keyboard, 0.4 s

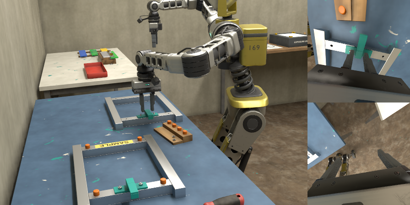R -7 305 2051, 0 100 0, 9 0 100, 110. L -48 468 1381, -1 100 0, -97 0 -25, 29. Base. Camera 533, -1 31 95, 100 5 0

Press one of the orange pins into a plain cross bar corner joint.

L> d46 r12 s44
